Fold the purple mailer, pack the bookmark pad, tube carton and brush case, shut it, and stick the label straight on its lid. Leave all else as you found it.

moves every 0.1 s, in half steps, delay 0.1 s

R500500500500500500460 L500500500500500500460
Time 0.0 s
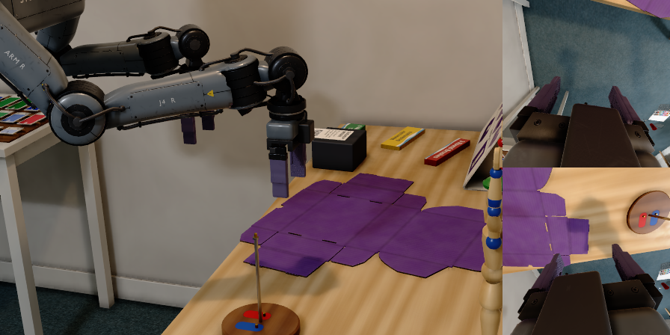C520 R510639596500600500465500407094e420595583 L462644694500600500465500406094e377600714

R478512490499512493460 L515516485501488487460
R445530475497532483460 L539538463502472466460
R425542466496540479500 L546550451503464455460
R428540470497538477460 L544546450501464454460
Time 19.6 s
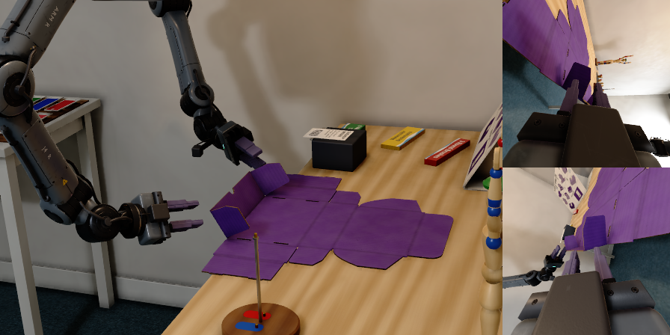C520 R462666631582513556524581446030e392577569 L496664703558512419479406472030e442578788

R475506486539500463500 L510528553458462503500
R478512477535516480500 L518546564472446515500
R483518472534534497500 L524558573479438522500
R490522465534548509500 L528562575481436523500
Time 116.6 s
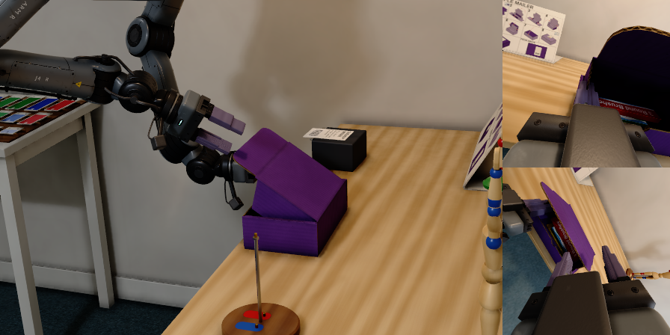C520 R487629643584554503549426455058e367572597 L516659674595497469469495405002e433595738

R567480566475478534500
R549498551484482525500
R522522527494490511500
R501538504499496506500
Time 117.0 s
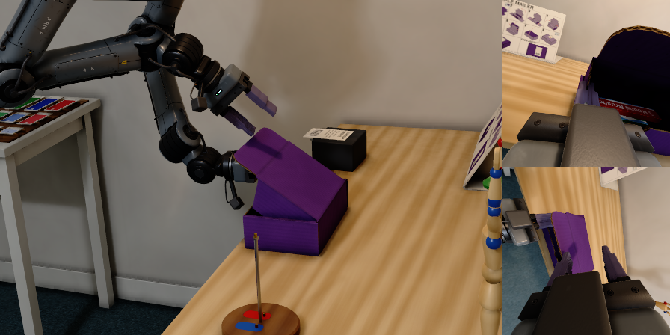C520 R500626656571570505569433473058e378587625 L516659674595497469469495405002e433595738

R492538499502500510500
R490536502504500512500
R492536503506500511500
R498540500506500515500
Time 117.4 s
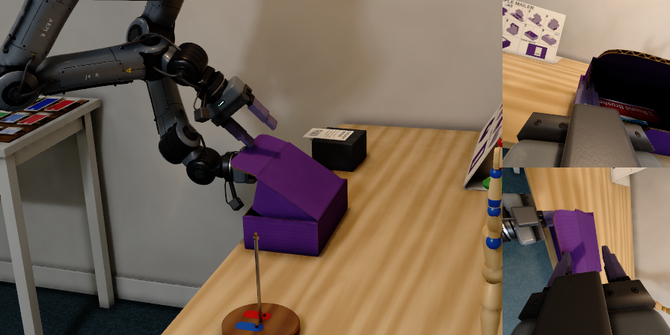C520 R499634656566575507574438473058e381589624 L516659674595496469469495405002e434595737

R502542498507500521500
R508542497508500523500
R511544494508500523500
R513540494507500519500
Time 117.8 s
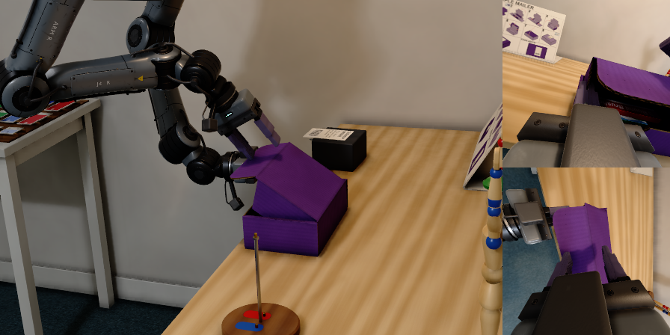C520 R499642656553584512582452470058e386592624 L516659674595496469469494405002e434595737

R513534494504500515500
R506518497 L498498500500500500510
R494496501497500494500
R486478504494500485500
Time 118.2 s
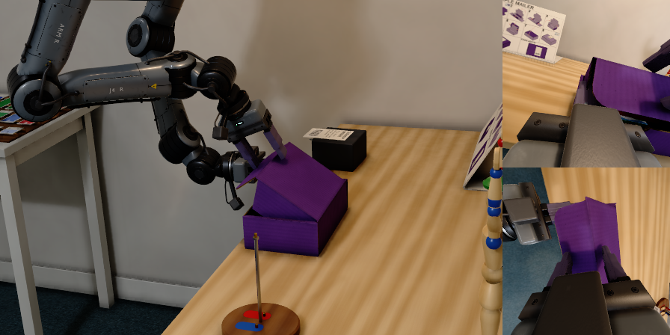C520 R501647655546588514586460468058e391595626 L516659674595496469469495405002e433595737

R486470504493500481500 L500500500
R490474502495502483500 L489500506500502502500
L465498520502508502500
R498498500500500498500 L471494537505520503500e489482585
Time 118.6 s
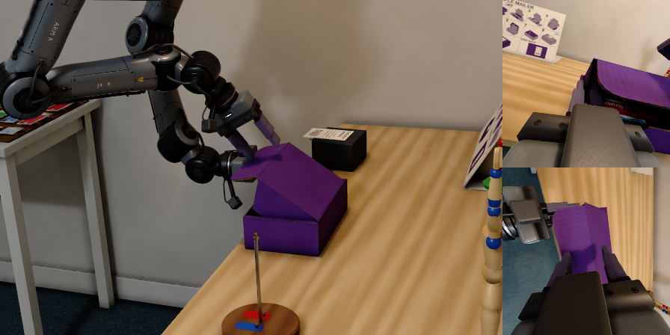C520 R499641655556582511581449470058e386592622 L514659675595497468468495405012e433594738

L508486549511540506500e514478641
L539480540516552510488e546474665
L548484519521556515500e578476648
L543498487521554519500
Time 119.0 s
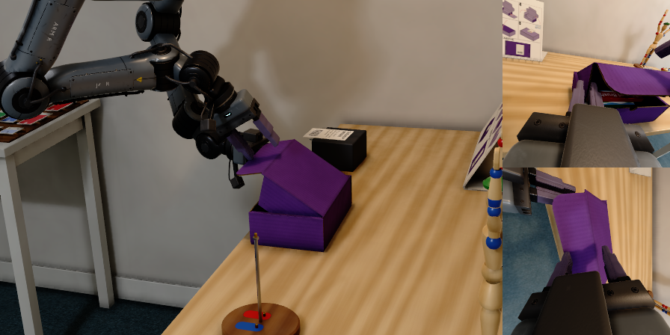C520 R499641656556582511581449470058e386592622 L516656683581507441441499419013e436590764

R500500498498500500500 L539510465521546519500
L531522463517532516500
L512532476511516508500
L496542490
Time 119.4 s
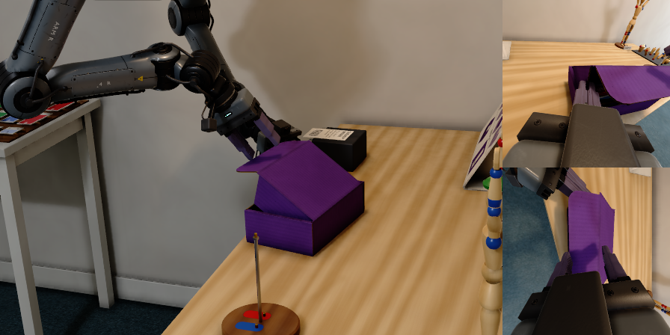C520 R499641656556582510581449470058e386592622 L524657676560522423421499439004e454589780

L495540497507504503500
L498530498
L500522498
hold
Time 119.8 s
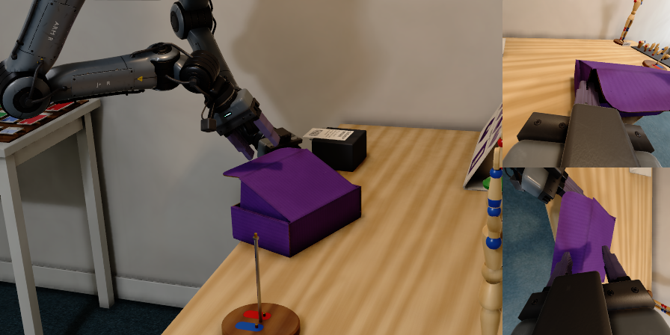C520 R499641656556582510581449470058e386592622 L524661676558522422420500440003e456591778

hold
hold
hold
hold
R500498498
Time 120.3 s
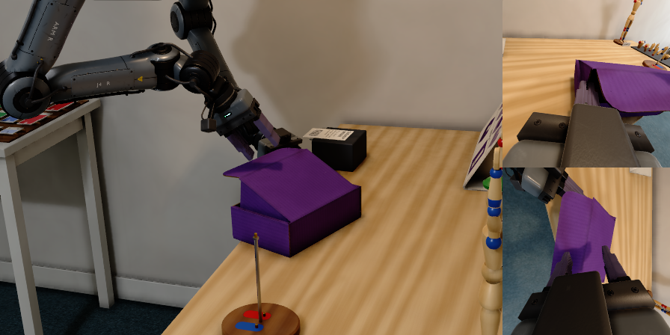C520 R499641656556582510581449470058e386592622 L524661676559522422420500440003e456591778

hold
hold
R502500502500508498500 L498508502
R503500508500514498500 L501496506507504505500
R500500514500516498500 L506490511507512505500
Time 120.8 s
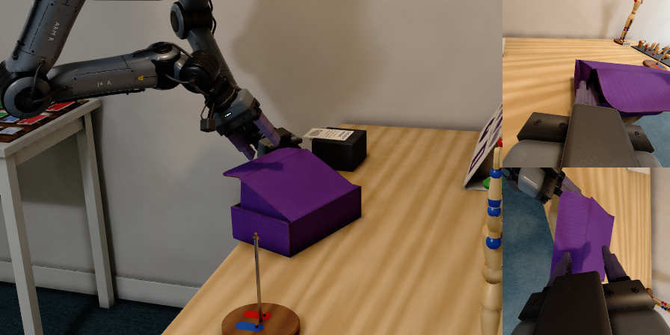C520 R499641656557582508579448467058e386592624 L524661676558523422420500440003e456591778

R502502514500516498500 L514488512502524502500
R504502514498518500500 L526490498500532500500
R504502512498518500500 L538490484498534500500
R502502512500516498500 L543492475498536500500
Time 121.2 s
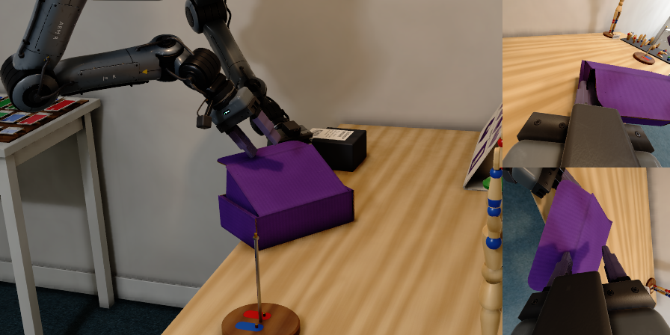C520 R500641659558581500574447458058e387592633 L527659676542527414410500456002e466588785

R500504510500516498500 L542494471496534501500
R502504510498518500500 L529506477498522500500
R502504512498518500500 L510520486
R498504514498516500500 L497526492
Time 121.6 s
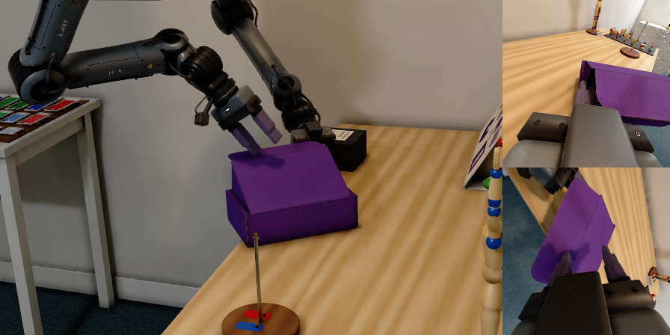C520 R501641661559581492567446449058e389591641 L534660671524527407403500476002e482589784

R500502510500514500500 L495530497
R501500504500510500500 L495526497
hold
hold
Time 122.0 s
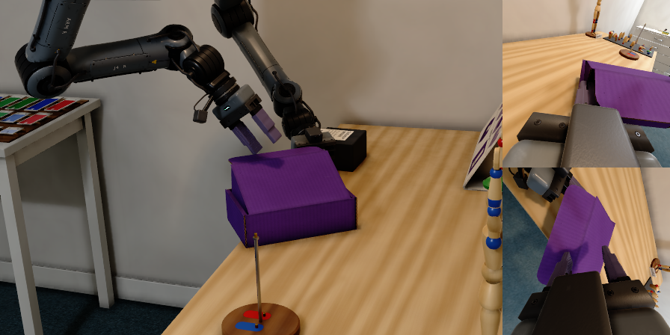C520 R501642664558580486562446443058e391590647 L534662671524522406403500475002e483591781

R500500498
L495518497
R497496496500496500500 L498508498
R497492494500494498500 L498498500513498504500
R497490494500492498500 L495494505513492504500
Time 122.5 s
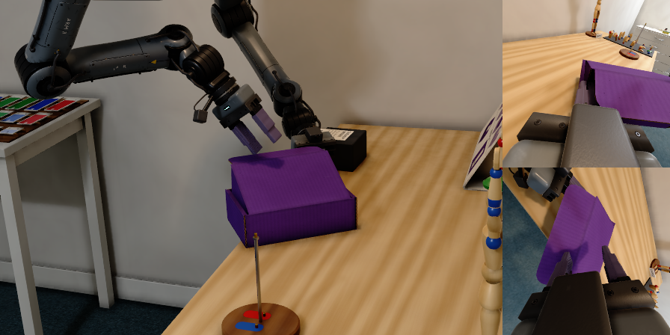C520 R501641663558580487563446444058e391590647 L534661671524524406403500475002e483591781

R497492496500492500500 L489494510511484504500
R495492497500492500500 L482498513507476503500
R495492497500492500500 L480502513505470503500
R497492494498492500500 L478502514504466501500
